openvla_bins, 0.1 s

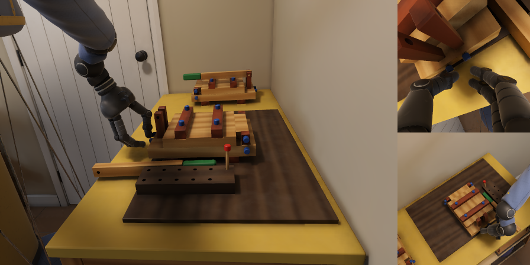R -178 15 847, 47 77 43, -56 64 -53, 21, tips 0 -22 176, 15 22 178, -15 22 178. Base. Camera 394, -8 -91 -40

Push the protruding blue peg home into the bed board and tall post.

129 128 127 128 128 128 42 128 128 128 128 128 128 128 128 128 128 128 128
